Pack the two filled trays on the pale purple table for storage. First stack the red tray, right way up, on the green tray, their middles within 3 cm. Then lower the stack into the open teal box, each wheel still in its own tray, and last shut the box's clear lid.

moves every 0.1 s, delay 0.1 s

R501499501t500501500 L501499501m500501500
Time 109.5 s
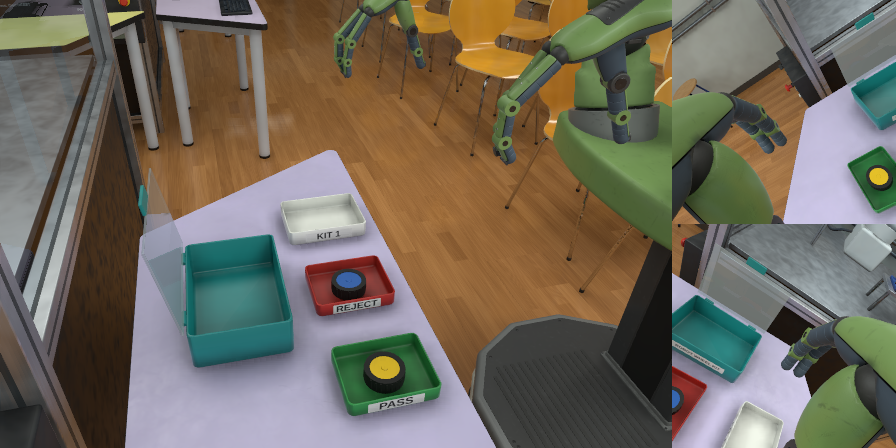C535 R520586495500600500403500476118t515472641i523610644m506610644e613487555 L558568385500600500597500524118t515527641i523390644m506390644e676488394

R500503500t500506502i500494500m500494500 L499503503t500495502i500506500m500506500
R499508499499500500500t500511502i500488500m500488500 L495510507501500501500t500489502i500512500m500512500
R497519496498501500500t500511504i500488500m500488500 L490523513502500501500t500489501i500512500m500512500
R495528494497501500500t500512501i500488500m500488500 L484536519503499502500t500492503i500512500m500512500
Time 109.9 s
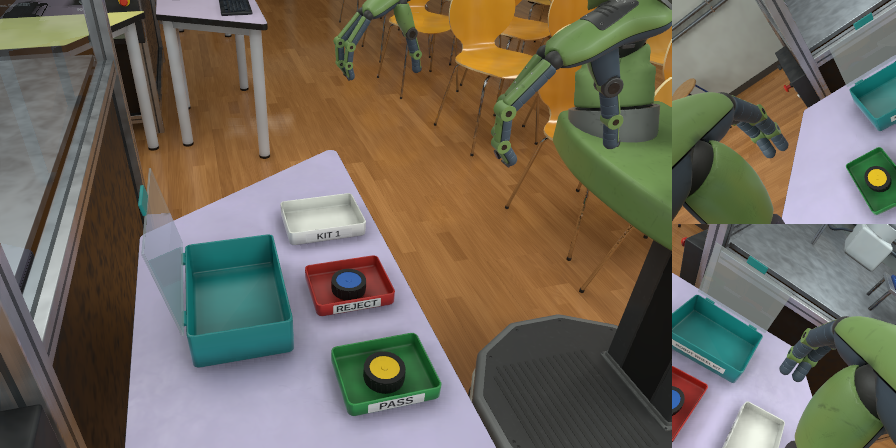C535 R519587495500600500403500476105t515481643i523601644m506601644e612487554 L557570387500600501597500524105t515519643i523399644m506399644e675488393

R493536492496501500500t500509499i500488500m500488500 L479545524503499502500t500489500i500512500m500512500
R492540491495501501500t500505498i500488500m500488500 L476549527504499502500t500486501i500512500m500512500
R491542491495501501500t500505500i500495500m500495500 L475551529504499503500i500505500m500505500
R492543491495501500500t500506501i500496500m500495500 L476552530504499503500t500497500i500504500m500504500
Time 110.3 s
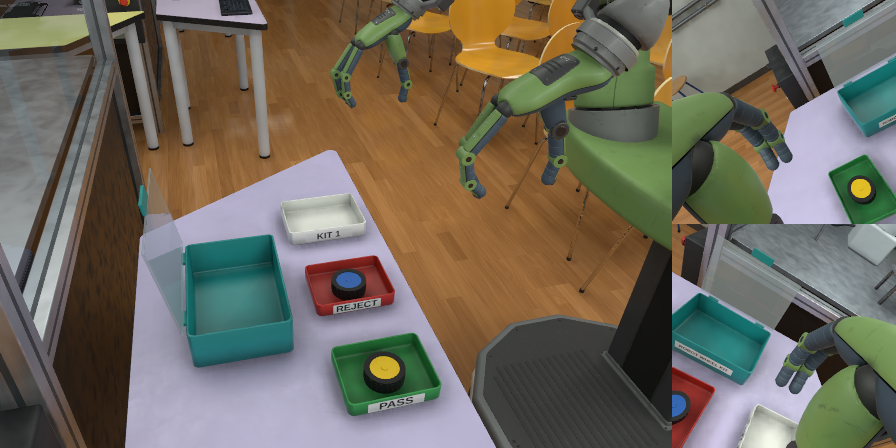C535 R516601492500600495403499478080t515491644i523586644m506586644e606488546 L549587395498600505597501525076t515505645i523414644m506414644e663489391

R492542491495501500500m500497500 L477551529504499503500t500497497
R493539491495501500500t500498500i500499500m500499500e494516416 L477549528504499503500t500504499m500501500
R493536491496501501500t500505501i500493499m500496499e494522418 L478548526504499503500t500506498m500501500
R492535493496502501500t500499499i500499500m500499500e489527431 L478547526504499503500t500501499
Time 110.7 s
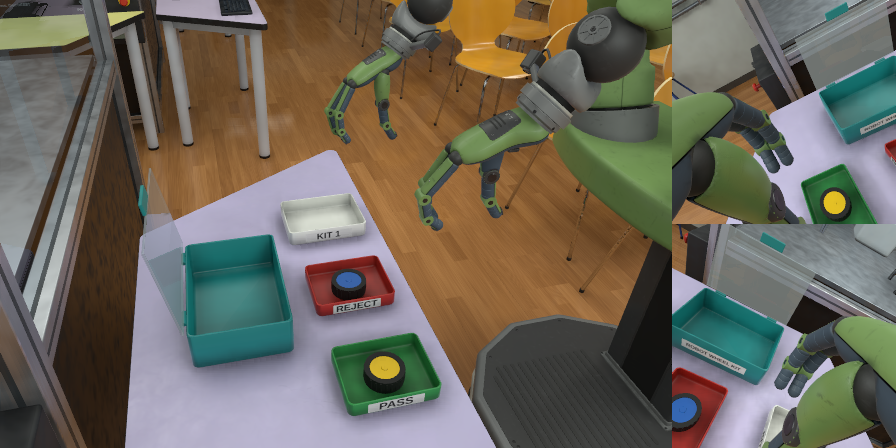C535 R513617488500599488402498479075t515494646i523584644m506584644e601492522 L540606406495599510596503526075t515506645i523416644m506416644e644492390

R491537493496501501500t500499498i500499500e484531441 L477547526504498503500t500494500
R491540492496501501500t500504501i500496500m500498500e480535449 L475548527504498503500t500494502i500506499m500503499
R491542491495501501500t500517504i499488498m500494499e477537456 L475550528504499503500t500500499i500501500m500501500
R491542491495502501500t500499499i500503500m500501500e476539462 L475551529504499503500t500501499
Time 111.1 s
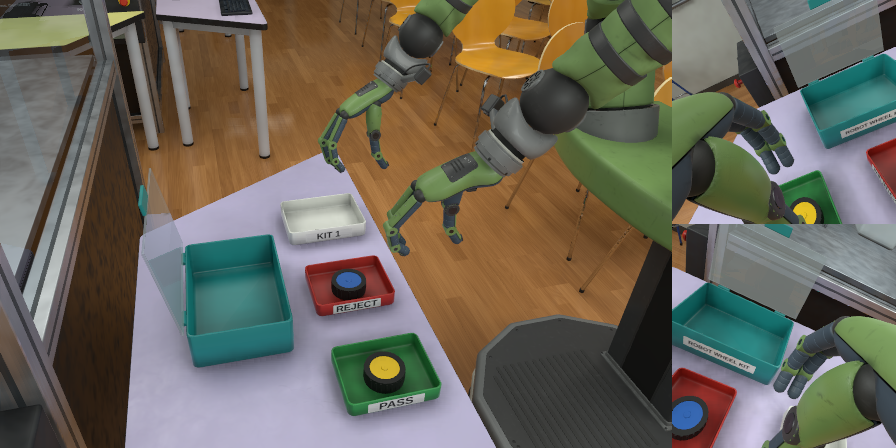C535 R510631484499599484402496480067t515498645i523578643m506581643e596503500 L531624416492599514596504528069t515503645i523420643m506418643e625500389

R491542492495502501500t500498499i500507501e476540467 L474551529504499503500t500492502i500503500m500502500
R492542491495501500500t500494498i501509501e476540472 L475552529504499503500t500497500i500499500m500499500
R492541492496501500500i500503500 L475551528504499503500t500499500i500498500
R493539492496501500500m500501500 L477547527504499503500
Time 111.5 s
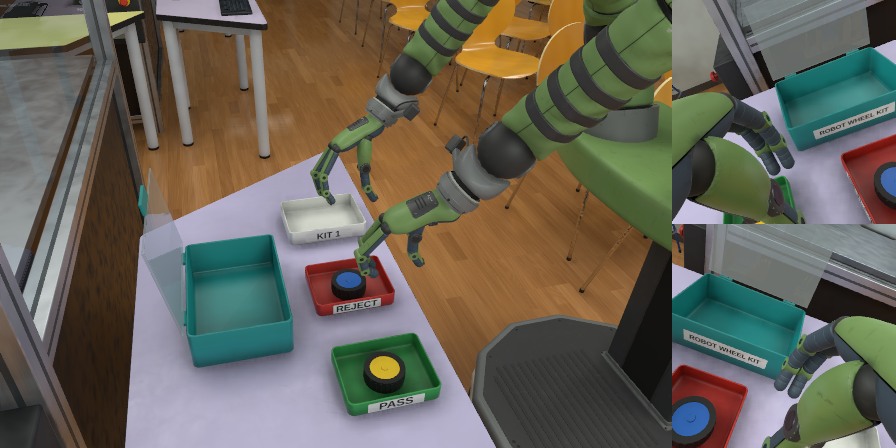C535 R506646480499597477402495482069t515498645i523583644m506582644e587517487 L521643426489598519595505529067t515500645i523419644m506418644e606517385

R493534493496501501500 L480541523503499503500
R495525496 L486530518502499502500
R497516497498500501500 L491520512
R499507499 L496509506501499501500
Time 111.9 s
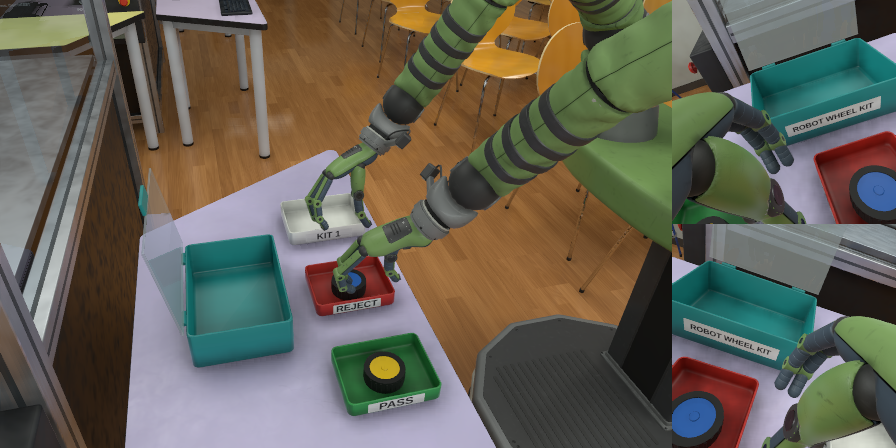C535 R503658478498596474402494483070t515498645i523583644m506583644e581529482 L514658434486596523595506531069t515501645i523417644m506417644e593534383

hold
hold
L501499501
hold
hold
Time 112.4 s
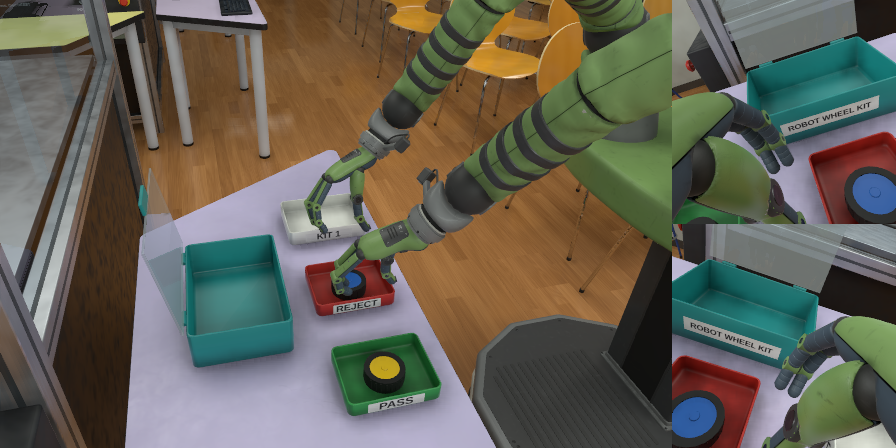C535 R503659477498596473402493483070t515498645i523583644m506583644e579531481 L513659435486596523595507531069t515501645i523417644m506417644e591537383

hold
hold
R502498501 L502498501
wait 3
R501506500e498508495 L501506501
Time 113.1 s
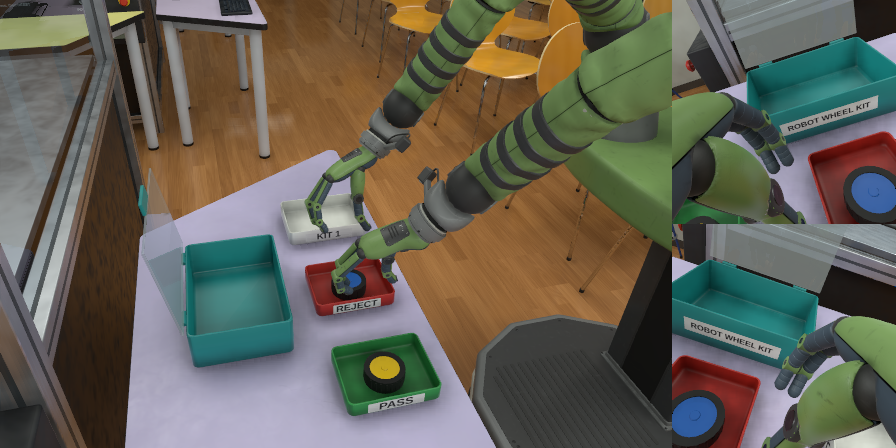C535 R503659477498596473402493483070t515498645i523583644m506583644e580530481 L513659435486596523595507531069t515501645i523417644m506417644e591537383

R502514499e496515491 L501514501
R503524498e494524488 L502524502e489520500
R503529497e492528488 L502529503
R503531497e492530488 L502531504
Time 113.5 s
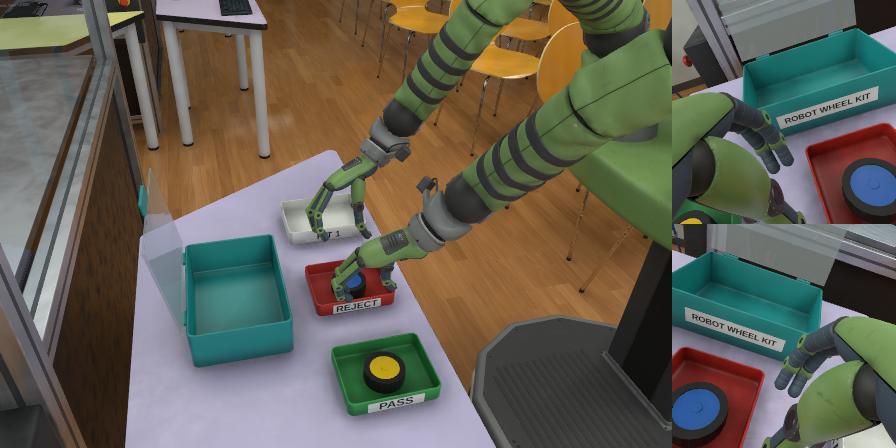C535 R504665477498596473402493483070t515498645i523583644m506583644e579534478 L514665436486596523595507532069t515501645i523417644m506417644e589541383

R502529498e492529489 L501528503
R502523498e494524491 L500523503e492526496
R502517497e496518494 L500517505e494523495
R502509495e500510495 L500509506e497518495
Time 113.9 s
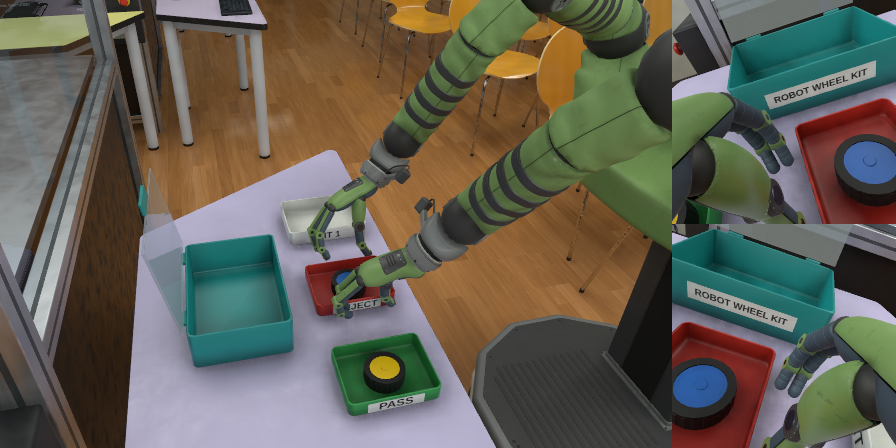C535 R504675476498596473402493483070t515498645i523583644m506583644e576544474 L514675437486596523595506531069t515501645i523417644m506417644e585550382

R503503493e502505496 L499503507e498512497
R503499493e503502496 L499500508e498507500
R502498494e502501497 L499499507
Re500502499
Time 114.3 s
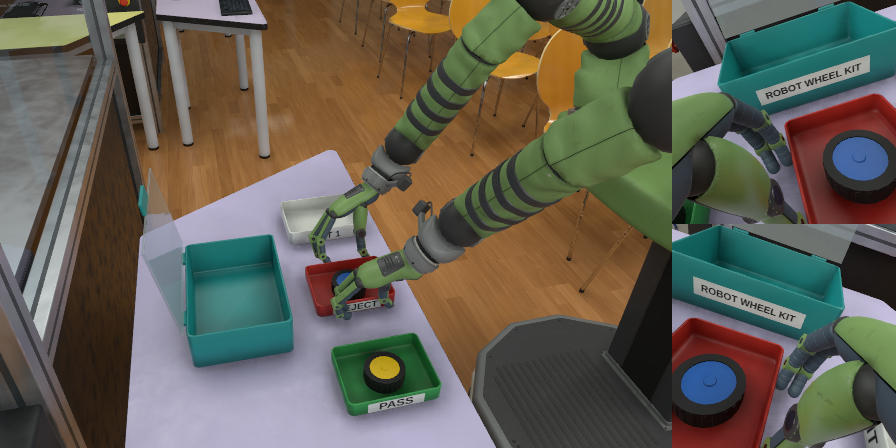C535 R505677474498596473402493484070t515498645i522583644m506583644e577547472 L513677439486596523595507532069t514501645i523417644m506417644e584555381

R501499497499500500500
Rt501500500i502500500 Li501499500
Lt502501500
Rt502500500i502499500
R502498497 L501497504i502499500
R502493497 L501492504t503500500
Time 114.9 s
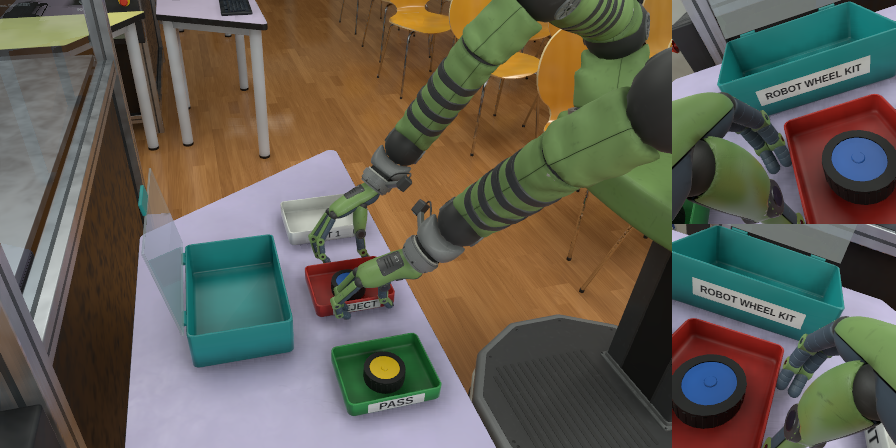C535 R505677473498596473401493484070t514498645i522583644m506583644e577547472 L513677439486596523595507532070t514502645i522417643m506417644e584555381

R502485497i502499501 L501485504
R503474493t503501500 L501474501
R504467487e513472505 L503467495t503501500i502499501
R507467474i502499500e520473499 L506466482
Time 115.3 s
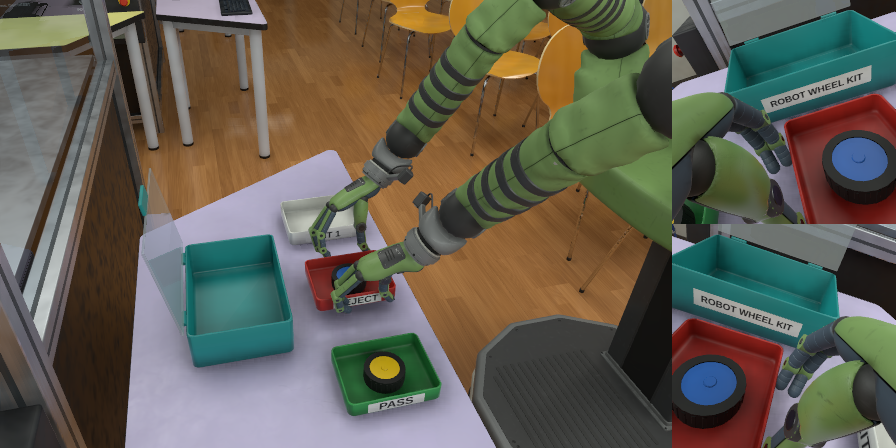C535 R505671473497596473401493485070t514499645i523584644m506583644e578543473 L513671438486596523594507532069t514501645i522417643m506417644e585551381

R511472461e525478493 L510472469
R514482450t503499500e527488486 L512482458t503501500
R516490443e528497481 L514490451i503498500
R517497440i502498499e527504479 L515496448e530497464
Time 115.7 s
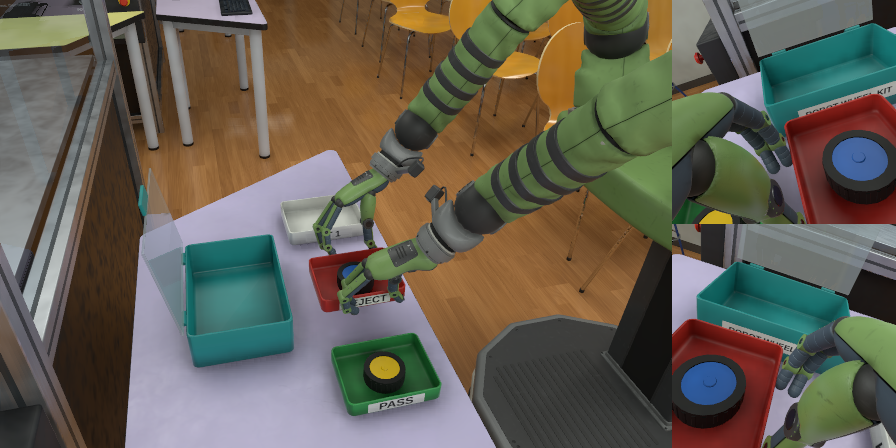C535 R508663460497596473401493485070t515499645i523584644m506583644e587534471 L516663425485596522594507532070t515502645i523417644m506417644e593542375

R517498438e526506479 L516498447e534504459
R517499439e525508480 L516499448t503501500i502498500e536510456
R517500439e523510481 L515500449e538513457
R516503443e520513482 L514503452e537518460
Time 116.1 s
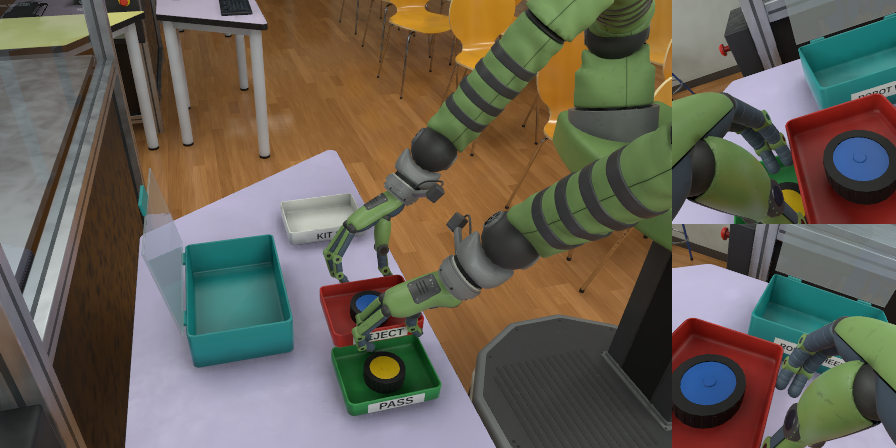C535 R513663439498596473401493485070t515498645i523583643m506583644e596536464 L522663405485596522594507532070t515502645i524417644m506417644e605542361

R514506448i502499500e517516483 L513506457e535522464
R512507459e513515486 L510507468e528522471
R509506470e508513490 L507506479i501498500e520520479
R506502482i502499501e504508494 L503503491e511514488
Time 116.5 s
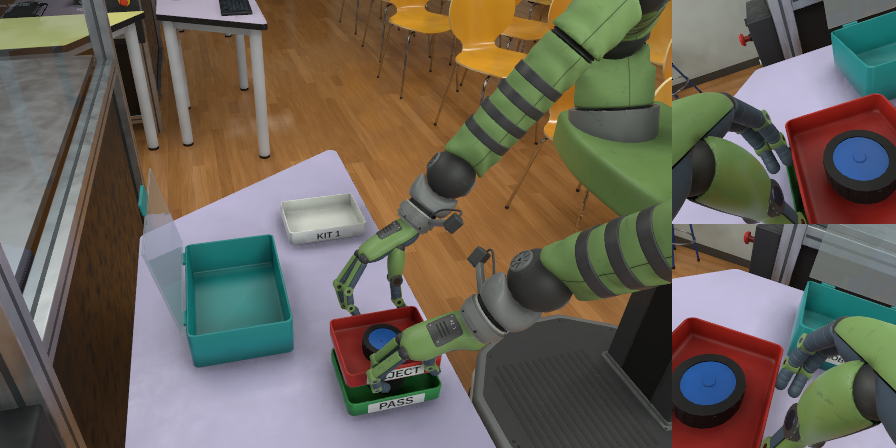C535 R517665423498596474401493485070t515498645i523583643m506583644e603541458 L526665388486596522594507532070t515502645i524417644m506417644e618548347

Re501504498
hold
hold
hold
R502503497 L500502506
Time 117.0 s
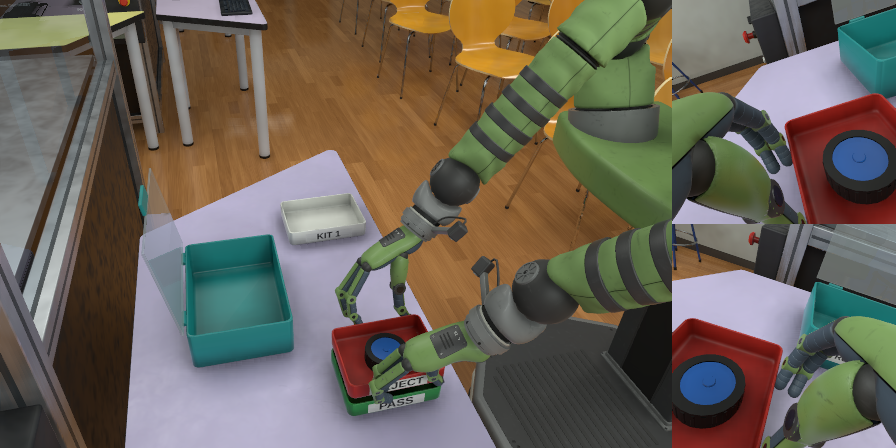C535 R518666421497596473401493485070t515498645i523583644m506583644e604543456 L527666386486596522594507532070t515502645i523417644m506417644e621551344

R502507497 L500507506
R502509497 L500509506
R502507497 L500507506
Ri501499499
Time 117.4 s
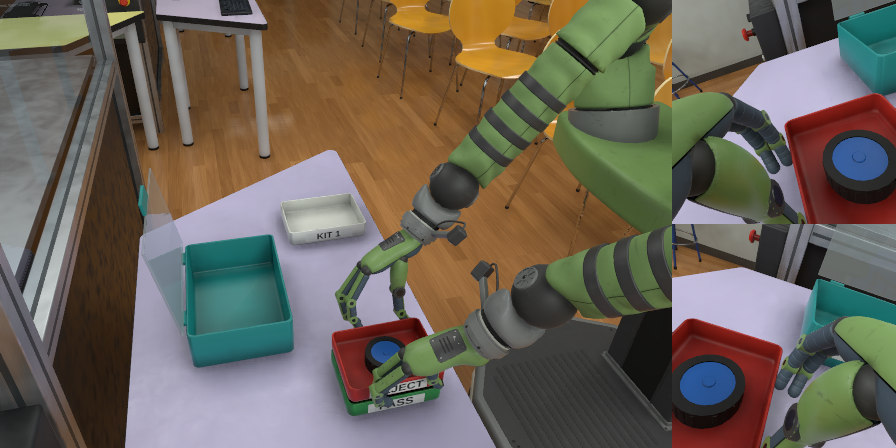C535 R518668421497596473401493485070t515498645i523583644m506583644e604545456 L527669386486596523594507532070t515502645i523417644m506417644e621554343

Rt502501500 L500500506i502497500
R502499497
hold
hold
R501499500t502500500i501498500 L501499502
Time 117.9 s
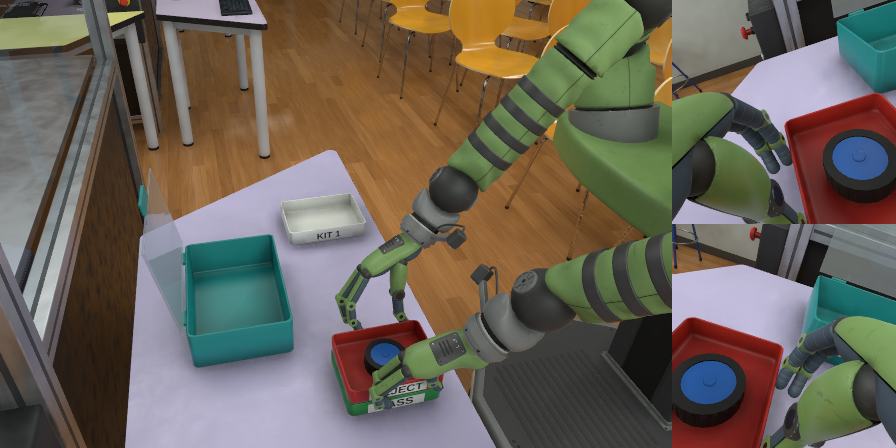C535 R518670421498596473401493484070t515499645i523583643m506583644e604546455 L527670386486596523595507532070t515502645i523417644m506417644e621555343

R500499503 L501499499e504505496
R499501506 L502501496e506509494
R498504508500499500500 L503504494e508512492
R499509507i500500501 L502509495i499501500
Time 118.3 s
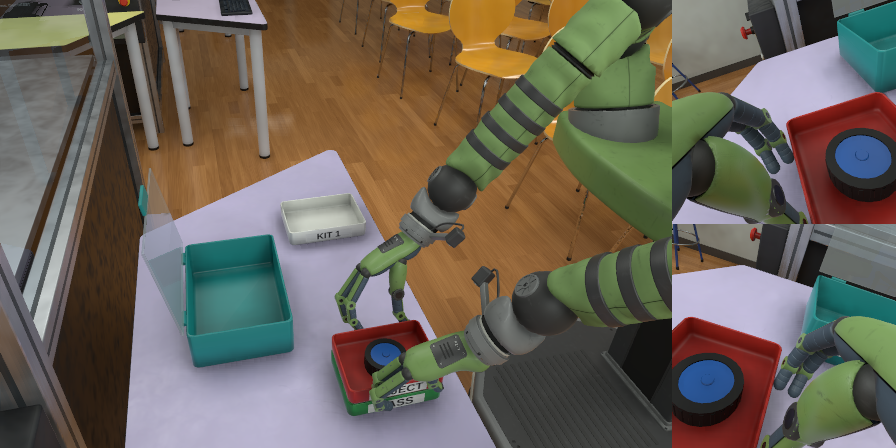C535 R518670422498596473402493484069t517499645i524582643m506583644e603545456 L527670385486596523595507531072t517502645i525415644m506417644e622556342

R499514505t499499500i499501501e498515495 L501513499t498500500i499502500
R500516501t498499500i499501500 L500515501i499502500
R501514500 L500514503e499521496
R502508496t499500500 L499509506i499501500e500519496
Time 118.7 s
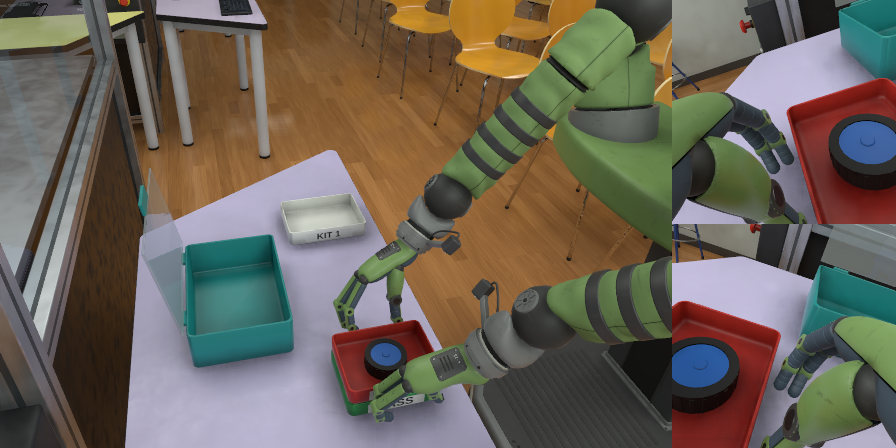C535 R517675423498596473402493483070t516498645i523583644m506583644e602550454 L527675384486596523595506531071t516502645i524416644m506417644e623562340

R503504493 L499504509e500516497
R503500492 L499500509
R502499493 L499499508
Lt500499500
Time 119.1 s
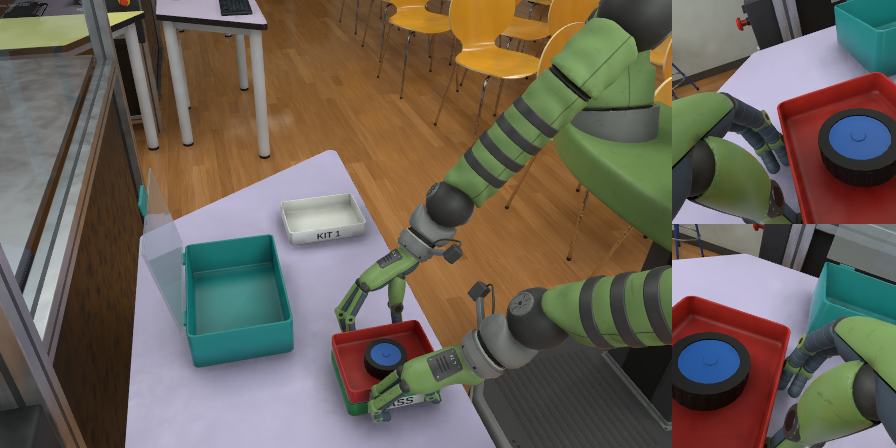C535 R518677421498596473402493483070t515498645i523583644m506583644e603552453 L527677386486596523595507532070t515502645i523417644m506417644e623567339

R502499496 L500499506i501500500
hold
Lt502499500
Rt502501500i502501501 Li502500500
R502498497 L500498505
R502493497t503501500 L500493505t503500500i503500500
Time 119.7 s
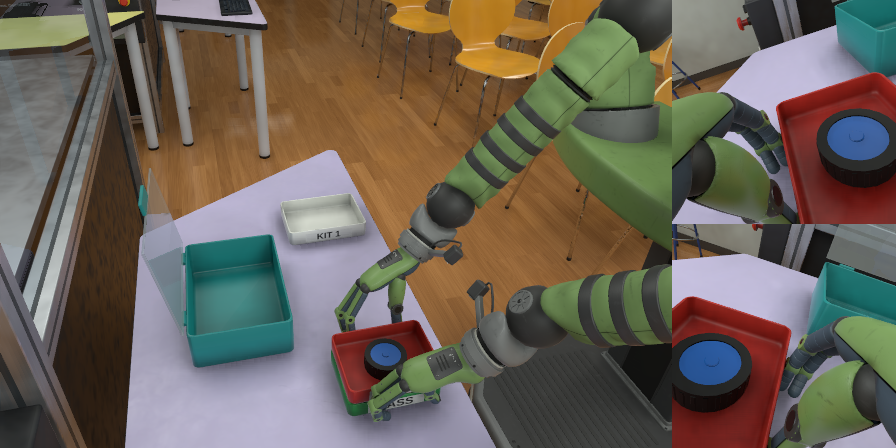C535 R518677420498596473402493484070t514498644i522583644m506583644e604553453 L527677386485596523594507532070t514501645i522416644m506417644e623567339

R502485497t503500500i503501500 L499485505
R501472497 L499473506t503501500i503501501
R499462498 L497462508
R492455503t503499500i502499500 L489455513i502502500
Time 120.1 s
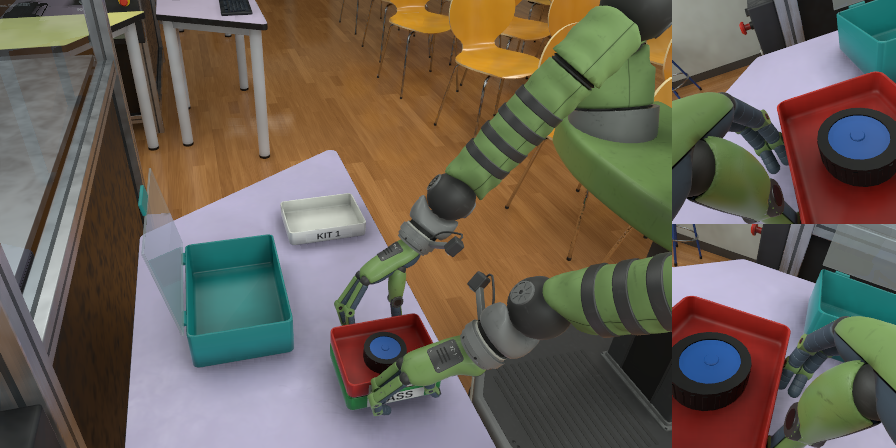C535 R518671421498596474401493484069t514499645i523584644m506583644e604549454 L526671386486596522594507532070t515501645i523416644m506417644e623563339

R483453508 L480452518e486458521
R472456515t503498500 L469456525e476462528
R464463520 L461462530t503500500
R458475523 L456475533
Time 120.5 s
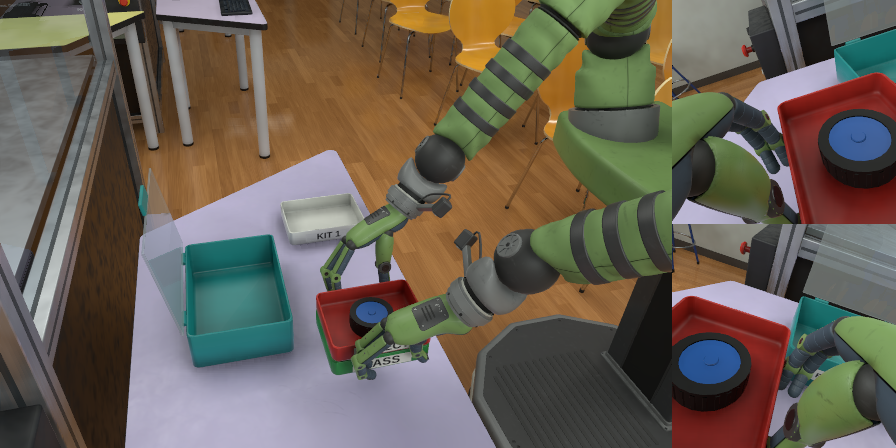C535 R510656425498596474401493484070t515498645i523583644m506583644e599535463 L519656391486596522594507532070t515502644i523417644m506417644e620549346

R455485524 L453485535
R454492525i503500500 L452493535i502500500
R454495526499500500500 L451495536
R455496526 L452496536
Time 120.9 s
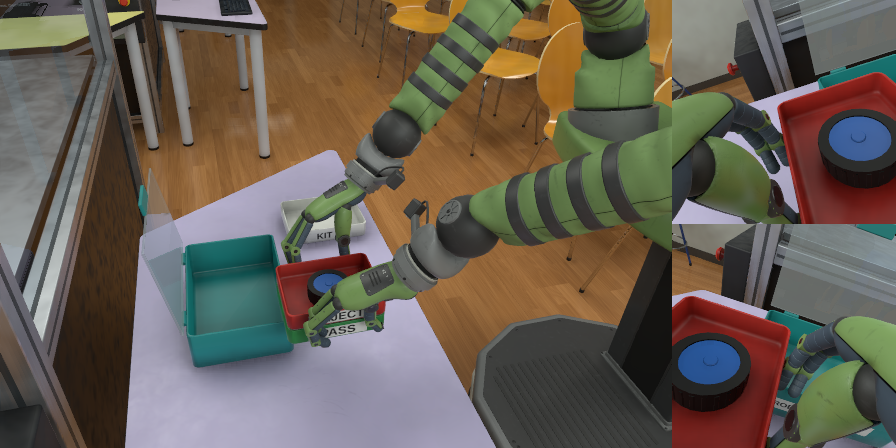C535 R494652435498597474401494484070t515498645i523583644m506583644e583531477 L502652401486596523594506532070t515502644i523417644m506417644e607547356

R455497525 L452497536
R454497525t502500499i502500500 L452497536
R454497525 L451497536500502501500
R454497525 L451496537
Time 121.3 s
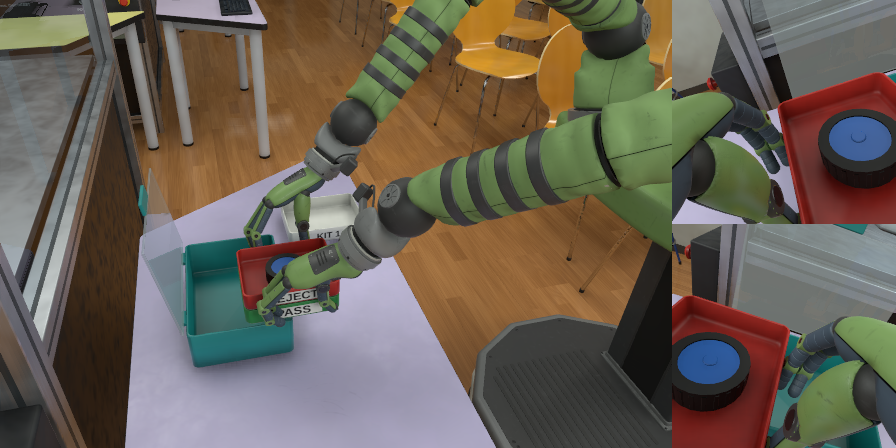C535 R477652446498597474401494485069t515499645i524583644m506583644e568534492 L485652411486596522595506532070t515502644i523417644m506417644e594552368

R456498524 L453497536
R460500522t502498499 L457500533i502500500
R465502519498499501500i501499500 L463504530t503499500
R474504513t502497499i501498500e478529534 L472505524
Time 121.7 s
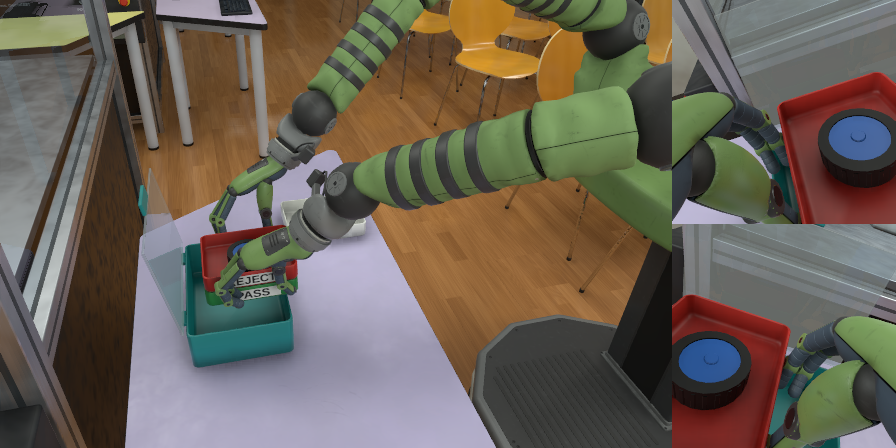C535 R460653456498597474401494485069t515500645i524584644m506583644e555541511 L468653421487597522595506531070t515502645i523417644m506417644e583559381

R483504508e485523523 L481504519
R492501502t502497499e491515513 L490501512
Rt502497499e495509506 Lt503501500
hold
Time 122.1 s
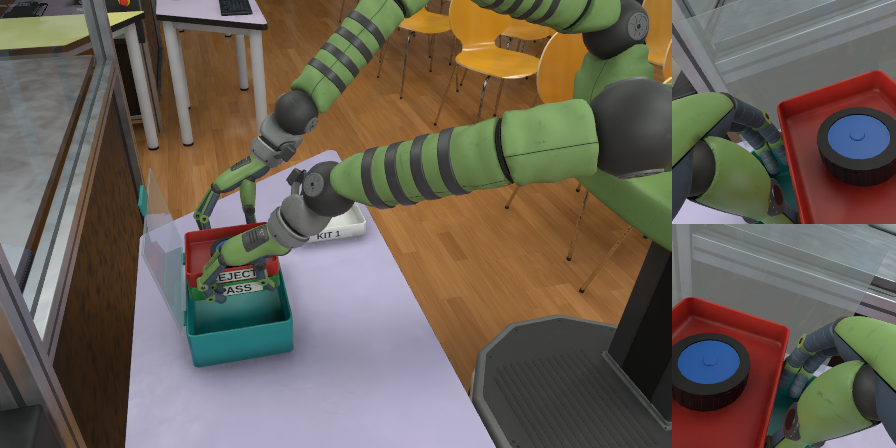C535 R454654460498596473401494485070t515499645i523583644m506583644e549549520 L462655425487597522595506531069t515501645i523416644m506417644e578566388

L500497506501501501500
hold
Ri502499500
R503499495
R504501495 L501500506i501501500
R504505495499500500500 L501504506
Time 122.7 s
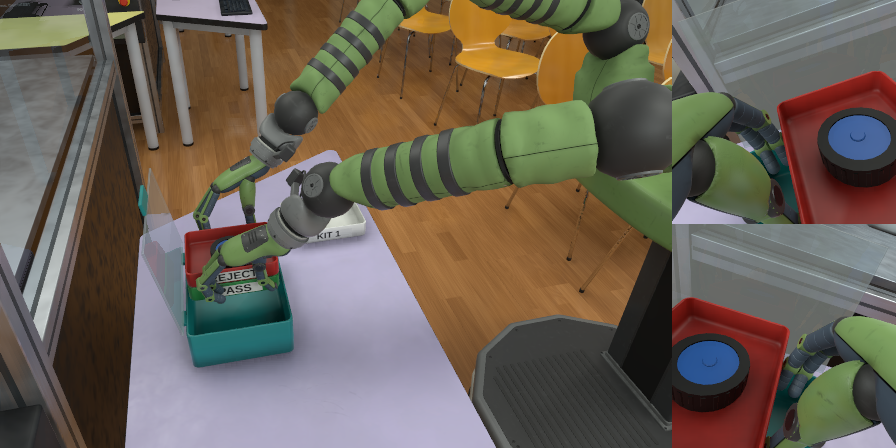C535 R454655460498596473401494485070t515498645i523583644m506583644e549549521 L462655425486597522595506531070t515502645i523417644m506417644e578566389

R504512495 L501511506501502501500
R504518495 L501517506
R503523495 L501523506
R503526495 L501526506i501500500
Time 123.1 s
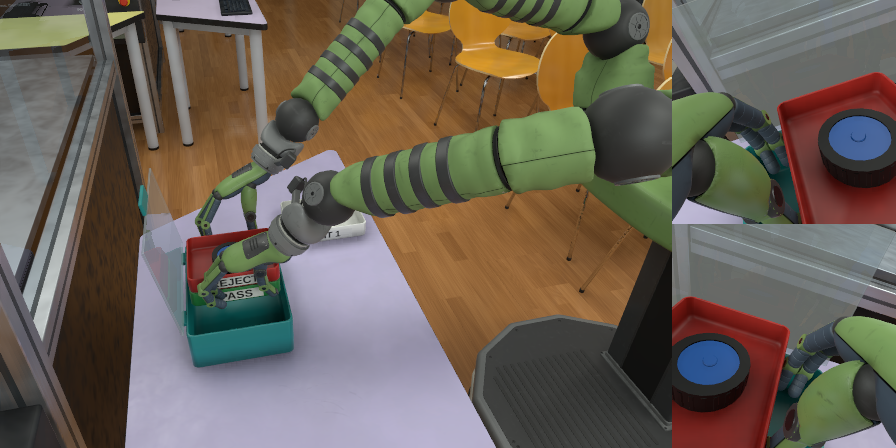C535 R454659460498596473401494486070t515498645i523583644m506583644e548551519 L462659425486596523595506530070t515502645i523417644m506417644e577569389

R503527495i502500500 L500526506
R503527495 L500526506i502500501
R503523495 L500523506
R503520495t502499499 L501519506
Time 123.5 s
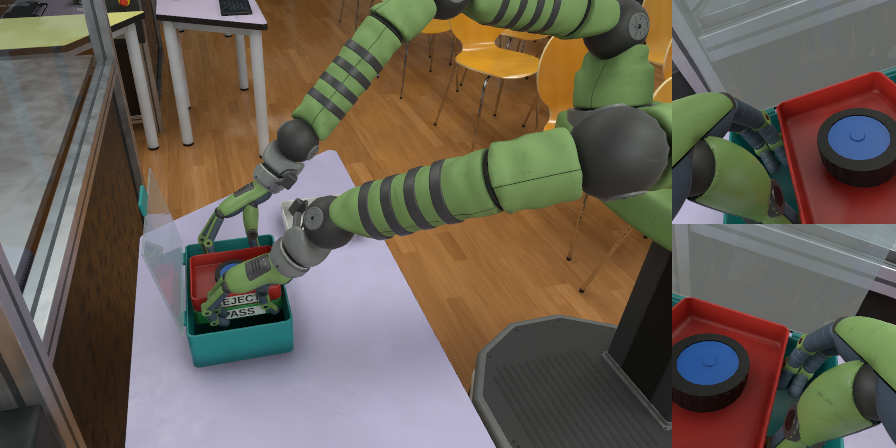C535 R454669460498596473401494486070t515498644i523583644m506583644e547558515 L462669425486596523595506530070t515502645i523417644m506417644e576575391

R503514495 L501513506t502499500
R503509495 L501509506i502499500
hold
Rt502498499 Li502500499
